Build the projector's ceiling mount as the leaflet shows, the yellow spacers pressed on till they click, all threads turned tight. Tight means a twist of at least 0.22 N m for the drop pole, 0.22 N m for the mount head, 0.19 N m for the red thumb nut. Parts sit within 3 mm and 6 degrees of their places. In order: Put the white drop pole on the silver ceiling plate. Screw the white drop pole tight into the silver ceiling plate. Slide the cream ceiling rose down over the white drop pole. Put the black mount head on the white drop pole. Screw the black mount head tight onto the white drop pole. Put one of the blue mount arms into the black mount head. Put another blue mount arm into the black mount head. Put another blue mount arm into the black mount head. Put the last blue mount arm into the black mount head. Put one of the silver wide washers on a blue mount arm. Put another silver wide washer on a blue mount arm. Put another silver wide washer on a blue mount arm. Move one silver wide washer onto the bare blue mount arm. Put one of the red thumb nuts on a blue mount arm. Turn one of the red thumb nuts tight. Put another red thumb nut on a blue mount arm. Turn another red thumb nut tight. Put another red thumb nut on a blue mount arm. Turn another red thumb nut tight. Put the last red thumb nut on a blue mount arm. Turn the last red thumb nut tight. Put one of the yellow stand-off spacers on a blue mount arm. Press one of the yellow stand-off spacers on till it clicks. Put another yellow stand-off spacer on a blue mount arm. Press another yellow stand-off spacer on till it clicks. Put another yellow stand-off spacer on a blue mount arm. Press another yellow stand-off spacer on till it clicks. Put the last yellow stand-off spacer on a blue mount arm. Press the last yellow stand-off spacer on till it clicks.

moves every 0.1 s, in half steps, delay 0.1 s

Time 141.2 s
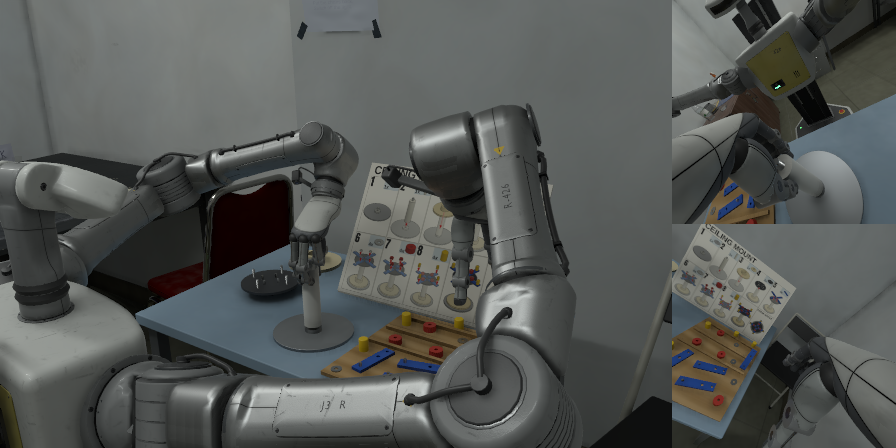C518 R547593466500600500568500573104t509490633i525612635m507613635r489613631e532581370 L483621545501600500542500591027t514474634i526430636m507431635r489454560e412582575

L494496501500498502500i500499500m500499500
L496498500500474502500t500500499i500499500
L498500500500442500500t500502500i500498500m500499500
L496500502500412500500t499505500i500493500m500494500r500501503e423484531
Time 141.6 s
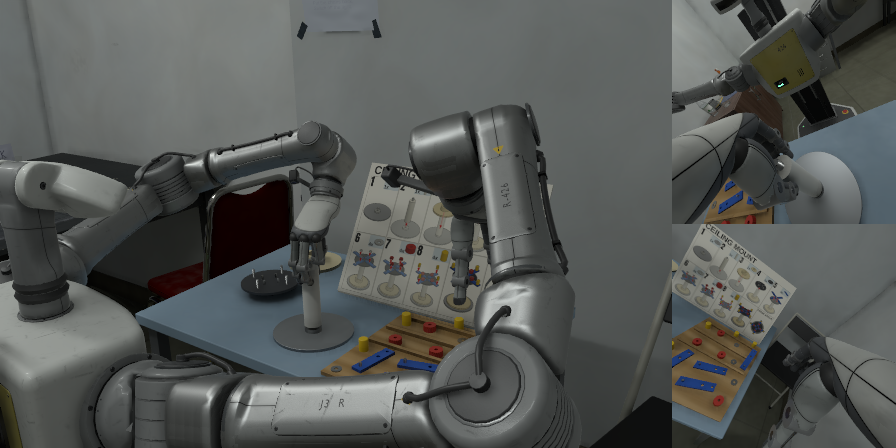C518 R547593466500600500568500573104t509490633i525612635m507613635r489613631e532581370 L483621546500600500524500597031t514476634i527428636m507429636r489454560e408581577

L496498502500394500500t499503500m500493499r500501506
L496498500500386500500t500500501i499497499m500496499r500501506e396462523
L498498500498382498500t500497500m500499500r500501506
L498498500498384496500r500501505e404436498
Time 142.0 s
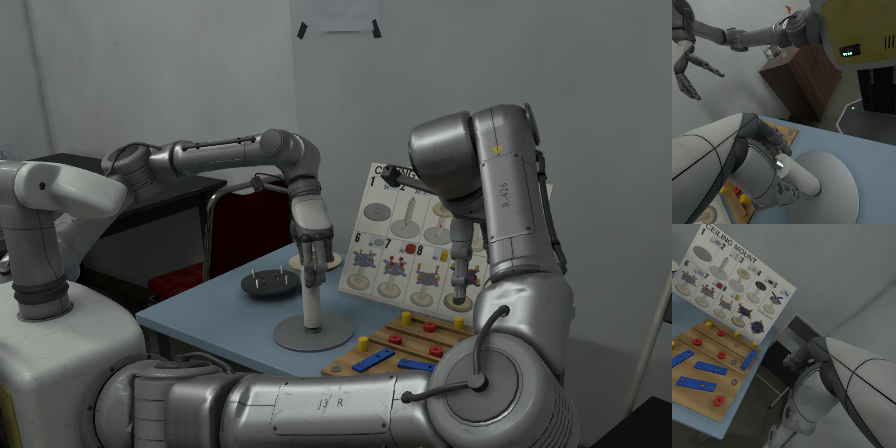C518 R547593466500600500568500573104t509490633i525612635m507613635r489613631e532581370 L483621546499600501458498591039t514478634i526423635m507423635r489455566e393576582

L498496500498386496500r500501504
L496496500500396498500e443412467
L496498498500404498500e466410455
L496498500500408498500
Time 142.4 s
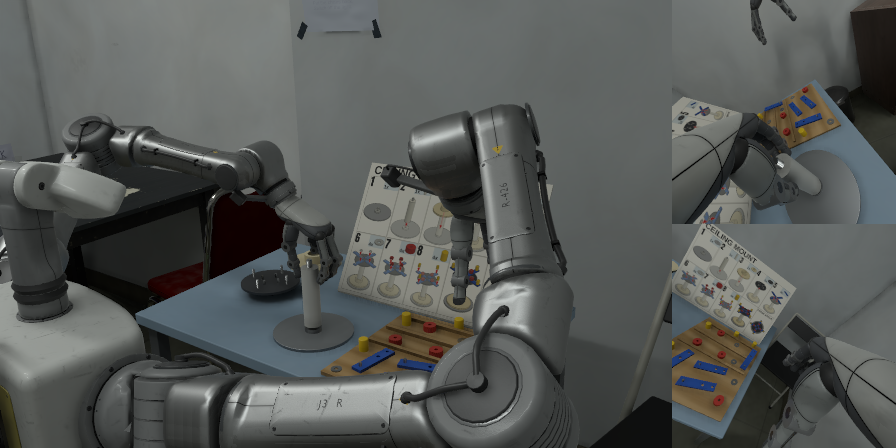C518 R547593466500600500568500573104t509490633i525612635m507613635r489613631e532581370 L483621546499600501407498536037t514476634i526423635m507423635r489456571e377561578

L496498500500406496500
L496498500500404496500
L498498500500396498500e547460466
L498498500500388498500
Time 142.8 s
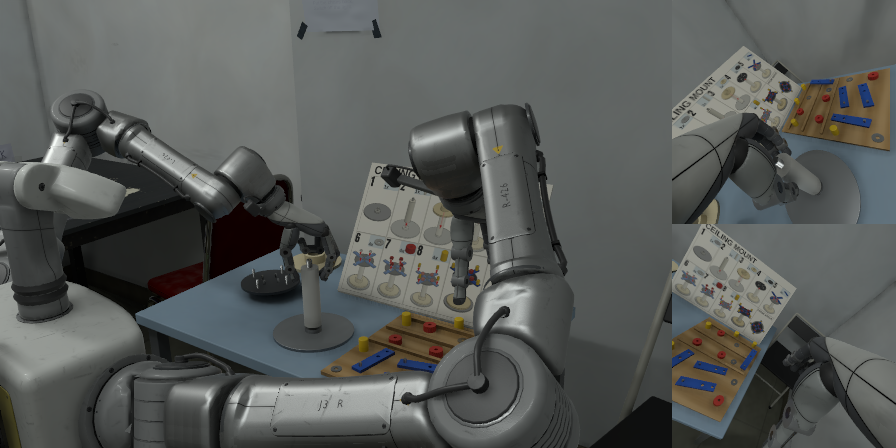C518 R547593466500600500568500573104t509490633i525612635m507613635r489613631e532581370 L483621546499600500405499470037t514476634i526423635m507423635r489456571e376548571

L500498500502384500500e588448435
L498500500502382500500
L498498500502382500500e604458415
L496498500502382500500
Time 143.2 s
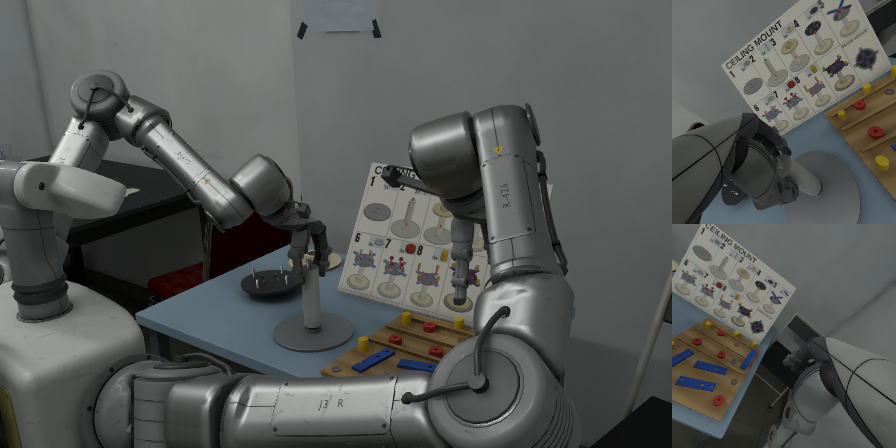C518 R547593466500600500568500573104t509490633i525612635m507613635r489613631e532581370 L483621546500600499457499410037t514476634i526423635m507423635r489456571e391539559

L496498500502382502500e603476407
L496498500502384502500m500501500
L496496498502394502500t501496500i500504500m500504500
L496498498502412502500m500505500e566514454
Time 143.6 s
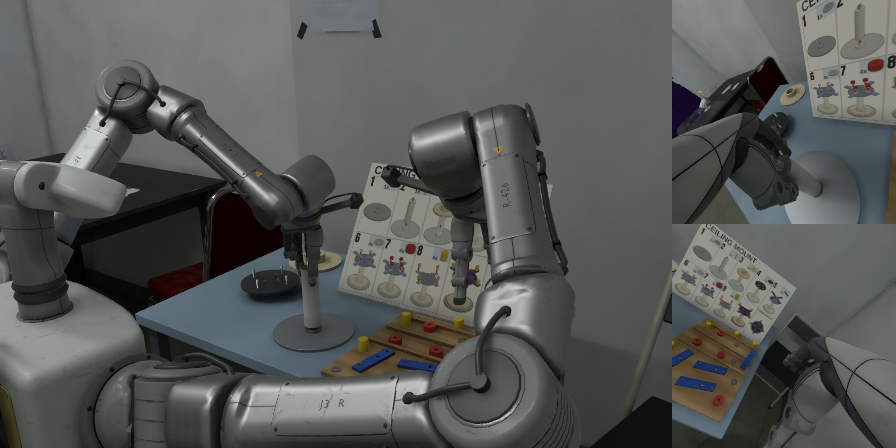C518 R547593466500600500568500573104t509490633i525612635m507613635r489613631e532581370 L483621546501600499537499407036t514476634i526423635m507423635r489456571e410534542

L496500500502444502500t501496500i500504500m500505500
L496498500502476502500t500501500i500504500m500505500
Li500504500m500502500
Lt500499500i500499500
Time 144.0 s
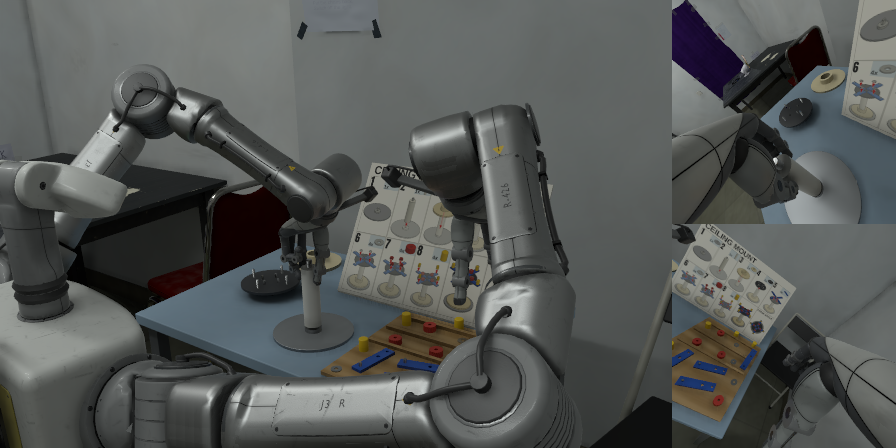C518 R547593466500600500568500573104t509490633i525612635m507613635r489613631e532581370 L483621546500600500565500424030t514475634i526428635m507429636r489456571e418535536

Lt501488498i499502499m500503498r500500499
Lt502478495i499507498m500509497r500500497
L496498500500502500500t503474493i498511497m500511496
L496500502500524500500t502475492i498512496m499512495r500500497
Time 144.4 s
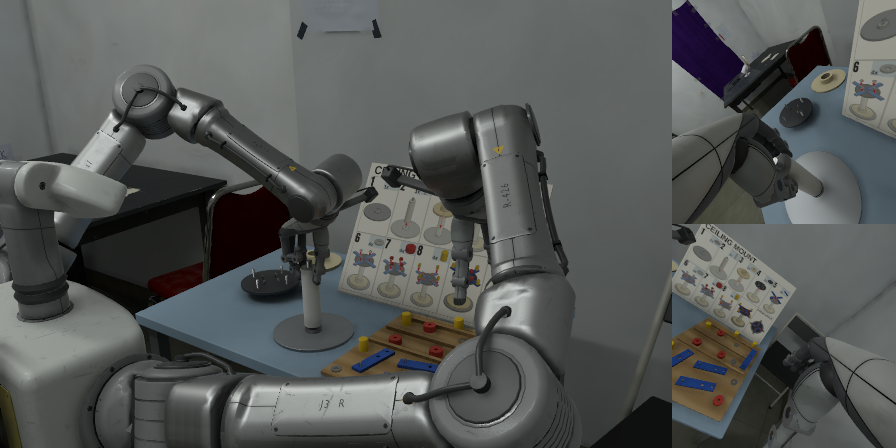C518 R547593466500600500568500573104t509490633i525612635m507613635r489613631e532581370 L483621546500600500565500424027t515472634i526429635m507430635r489456569e419535536

L498502502500554500500t502474492i498513497m499513495r500500497
L498502502500584500500t503472490i499514496m499514494r500500497
L498502504500604500500t503472491m500513495r500499497
L498502502498614500500t502472491r500499497e416502567
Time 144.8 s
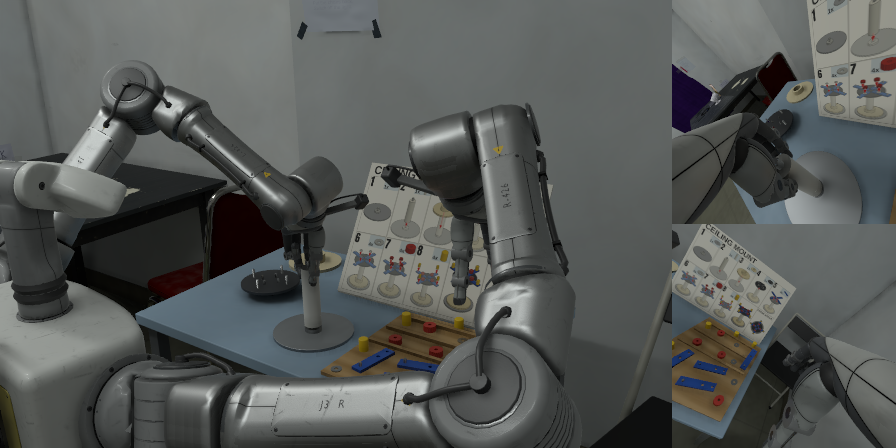C518 R547593466500600500568500573104t509490633i525612635m507613635r489613631e532581370 L483621546499600501527501404025t515472634i526430635m506431635r489456565e413534540

L498502502498618498500t503471490r500499497
L498502500498618498500t503471490r500499497e404528584
L498502500498616498500t503471490
L498502498498618500500t502471490r500499498e409550578
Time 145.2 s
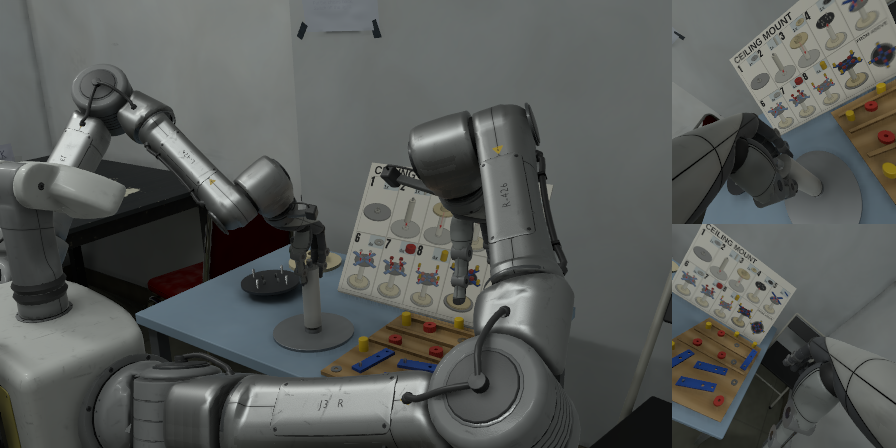C518 R547593466500600500568500573104t509490633i525612635m507613635r489613631e532581370 L483621546499600500439500421025t515472634i526430635m507431635r489454561e390538559

L498502498500618500500t502471490r500499499
L498502498498610498500t502472491
L498502498498602498500t502472491e455536536
L498502498498596498500t502472491
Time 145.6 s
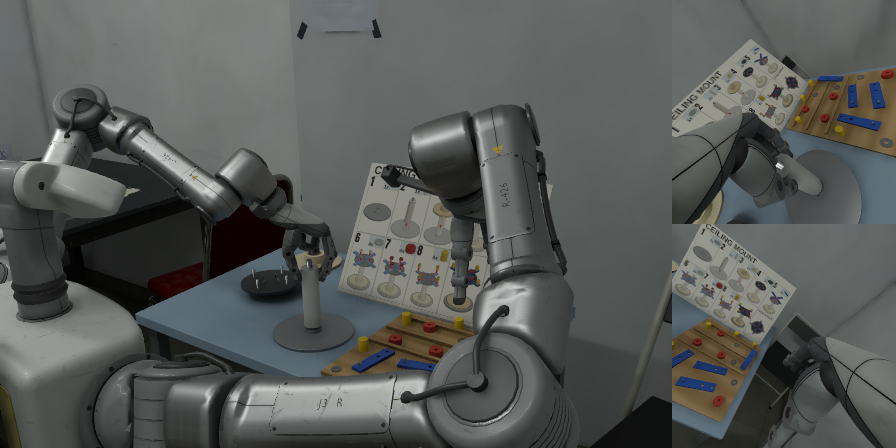C518 R547593466500600500568500573104t509490633i525612635m507613635r489613631e532581370 L483621546499600501402499478025t515472634i526430635m507431635r489454560e378546569

L498502498498592500500t502472491e494564544
L498502498498590500500t502472490e511608563
L496502498498598500500t502471490e532630565
L496502498498608500500t502471490
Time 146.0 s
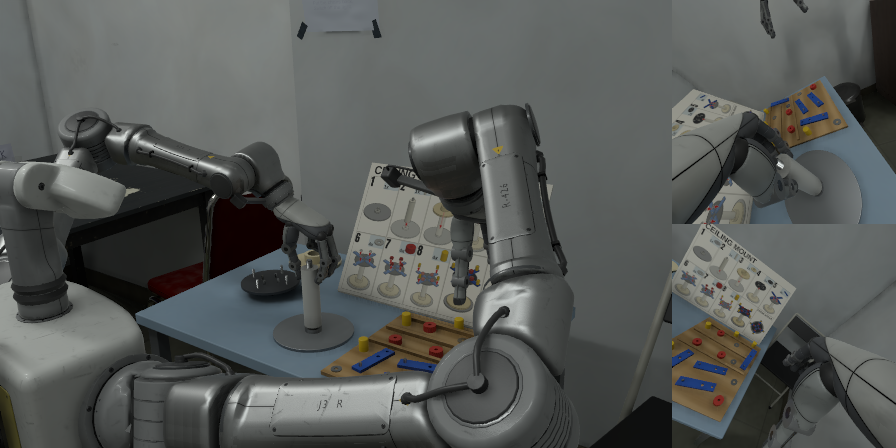C518 R547593466500600500568500573104t509490633i525612635m507613635r489613631e532581370 L483621546500600501409499542025t515472634i526430635m507431635r489454560e376558577

L496502498498614502500t502472491
L496502496498618502500t502472491
L494502495498620502500t502472491e612554486
L494502497500618502500t502472491
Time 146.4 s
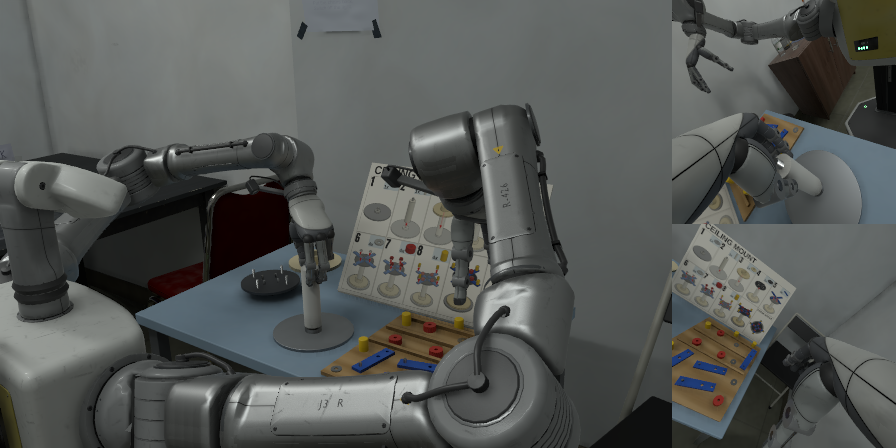C518 R547593466500600500568500573104t509490633i525612635m507613635r489613631e532581370 L483621546501600501468500595025t515472634i526430635m507431635r489454560e390578583

L494502497500606502500t502472491e604520463
L494500497500590502500t502474492i498512497m500512496e586506461
L494500497500560502500t501488497i499505498m500505498
L494498499t500499500i500499500m500499500
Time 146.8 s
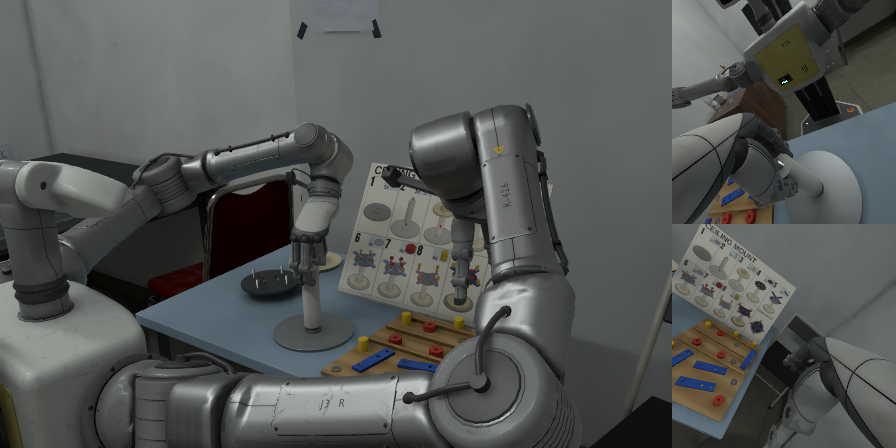C518 R547593466500600500568500573104t509490633i525612635m507613635r489613631e532581370 L483621546501600499537500593026t515472634i526430635m507431635r489454560e409582577

L494496499502506502500t500500499
Lt500500499i500499500m500499500
L496498500502478500500t500499500i500499500m500499500
L498498500500448500500t500501500i500498500m500498500e460492519
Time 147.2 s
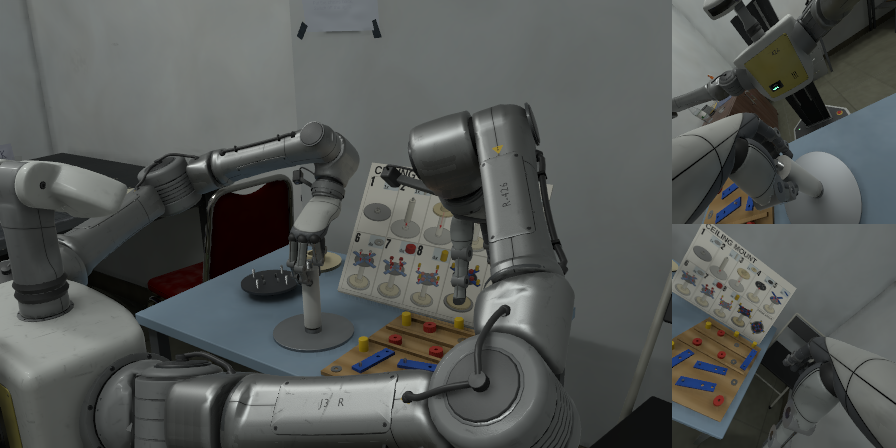C518 R547593466500600500568500573104t509490633i525612635m507613635r489613631e532581370 L483621546500600500541500591030t514475634i526429635m507429635r489454560e412582575

L496500502500418500500t500503500i500495500m500494500r500501502
L496498500500398500500t500502500r500502505e409476530
L498498500500386498500t500501500r500503507
L498496500500382498500t500499500r500502507e394450515
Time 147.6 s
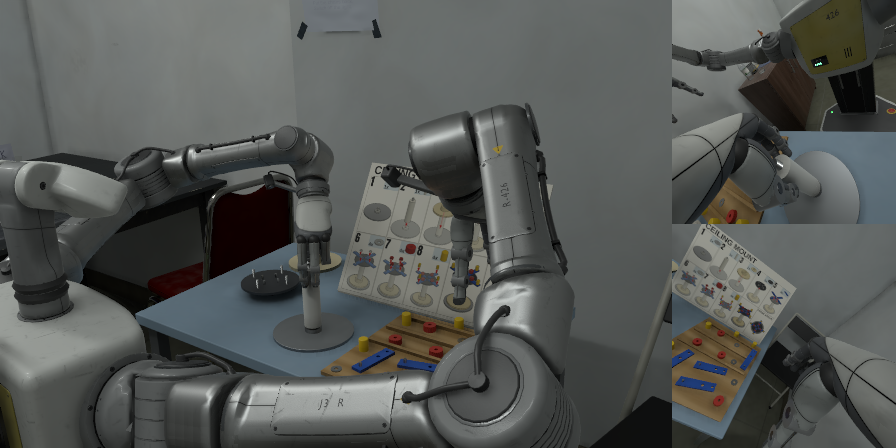C518 R547593466500600500568500573104t509490633i525612635m507613635r489613631e532581370 L483621546499600501482499598038t514477634i526424635m507423635r489455564e400579580

L498498500498384498500i499499500r500501505
L498496500498386496500r500500503e415422484
L498498500500392496500t500499500
L498496500500402496500r500500501e460408456
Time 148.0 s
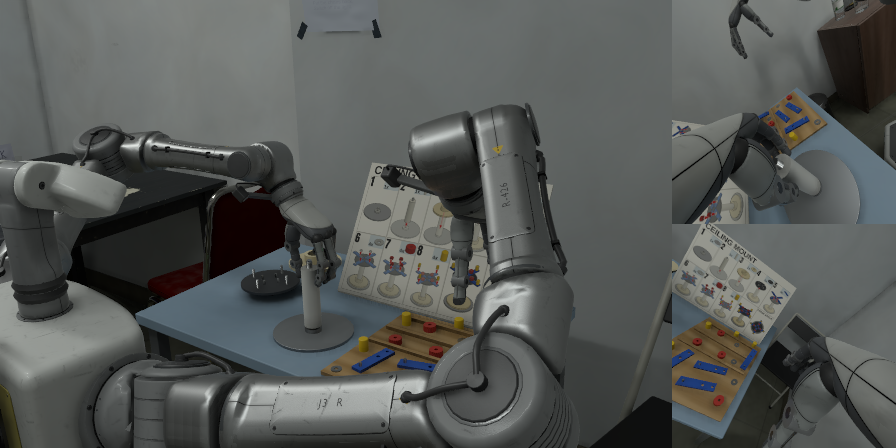C518 R547593466500600500568500573104t509490633i525612635m507613635r489613631e532581370 L483621546498600501416498554038t514476634i525423635m507423635r489457570e380566581

L498496500500408496500
L496496500500408496500
L496498498500404496500
L496500500500398498500e541462467
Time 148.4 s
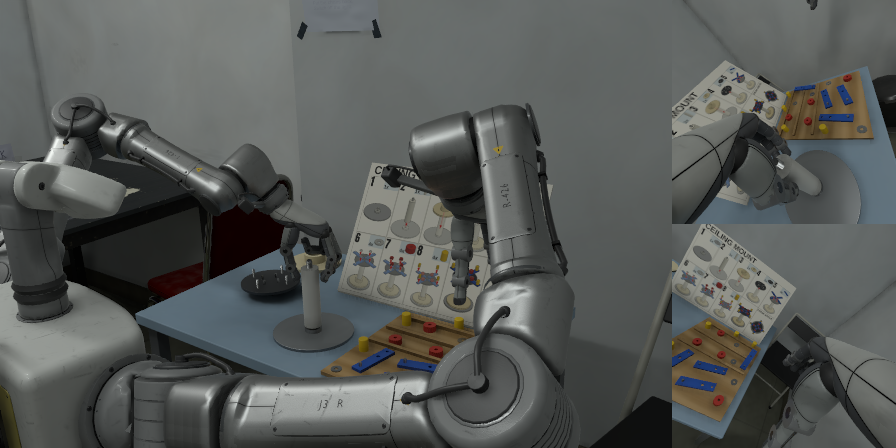C518 R547593466500600500568500573104t509490633i525612635m507613635r489613631e532581370 L483621546499600500400499490037t514476634i525423635m507423635r489457571e375550573

L498498500500390498500
L500498500502386498500e584450439
L498498500502384500500
L496496500502384500500e602456417
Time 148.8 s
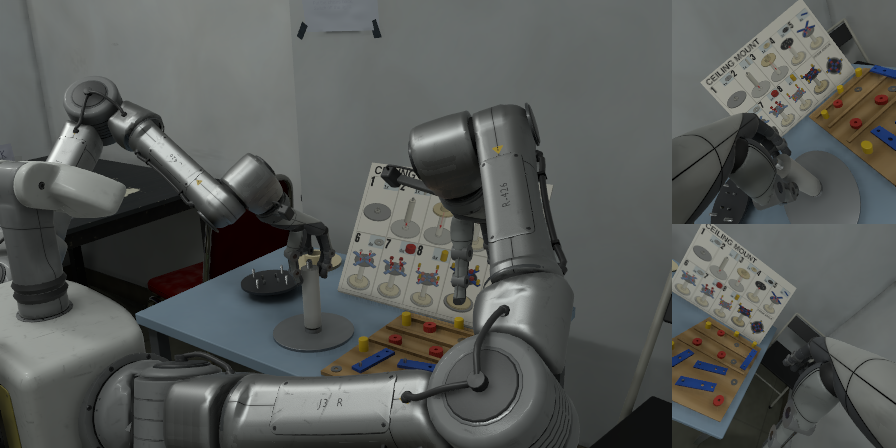C518 R547593466500600500568500573104t509490633i525612635m507613635r489613631e532581370 L483621546500600499436499423037t514476634i525423635m507423635r489457571e386542564

L496496500502382502500
L496498500502382502500e603474407
L496498498502382502500i500499500
L496496498504392502500i500502500m500504500e585502427
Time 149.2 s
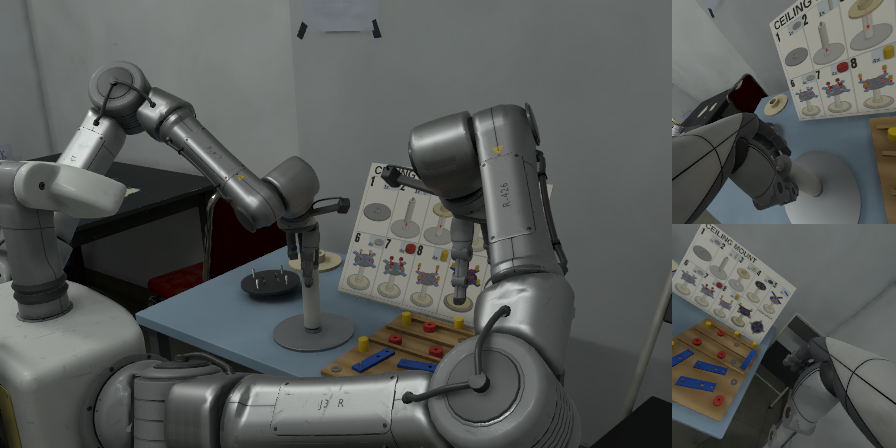C518 R547593466500600500568500573104t509490633i525612635m507613635r489613631e532581370 L483621547501600499513499401037t514476634i525423635m507423635r489457571e405535547

L496498498502408502500i500504500m500505500
L496498500502438502500m500505500
Li500504500m500505500
L496498500500494500500i500503500m500505500
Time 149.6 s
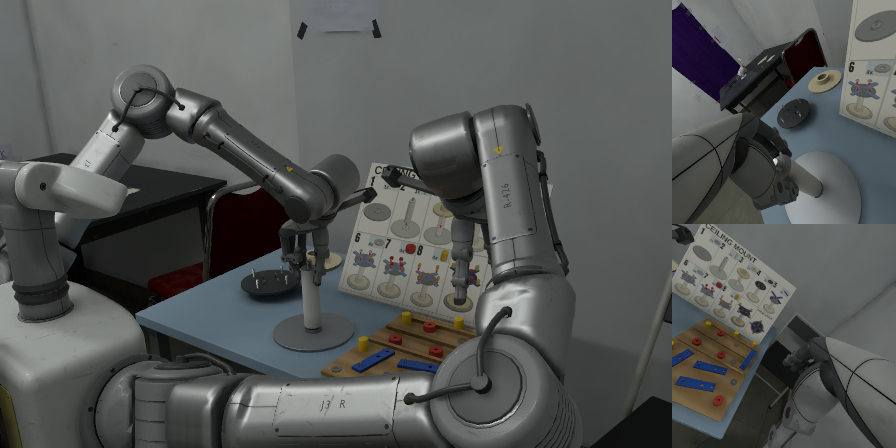C518 R547593466500600500568500573104t509490633i525612635m507613635r489613631e532581370 L483621546500600500564500423033t514476634i525426635m507428635r489457571e418536537

Li500504500m500505500
L498498498500500500500i500504500m500500499
Li500504500
Lt501493499i500502499m500505498
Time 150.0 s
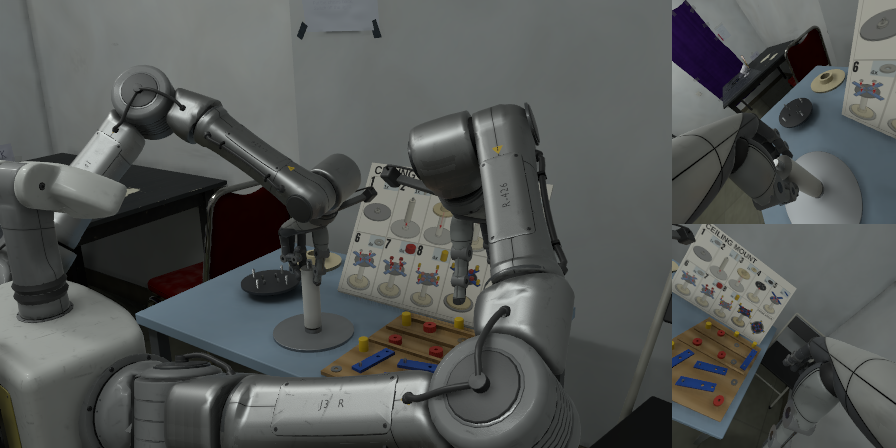C518 R547593466500600500568500573104t509490633i525612635m507613635r489613631e532581370 L482621546500600500565500424030t514476634i525430635m507430636r489457571e418536537

Lt501484497i499506498m500510497r500499498
Lt502475493i498511496m499514495r500500497
Lt502473492i498513496m499515494r500500497
Lt502477494i499512497m500514495r500500497
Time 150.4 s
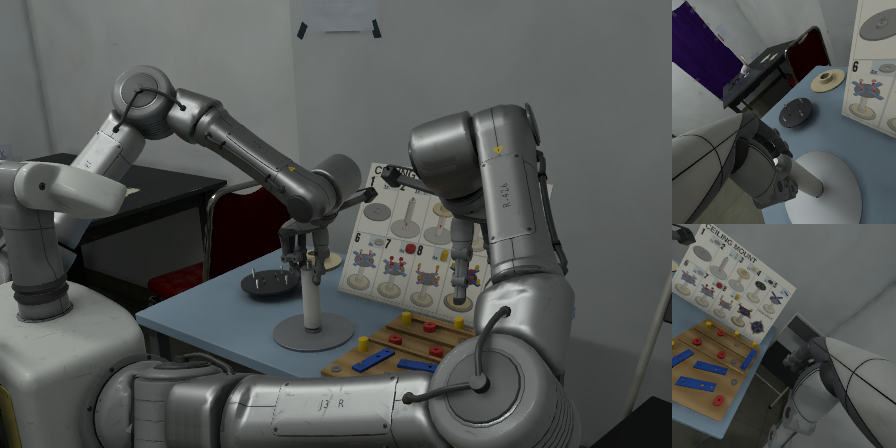C518 R547593466500600500568500573104t509490633i525612635m507613635r489613631e532581370 L483621546500600500565500424026t515473634i525430635m506431635r489457569e418536536

Lt501482495i499510497m500512496r500500497
Lt501479494i498511497m500513495r500500497
Lt502474492i498512496m499515494r500499497
L498500500500518500500t502473491i498513496r500499497
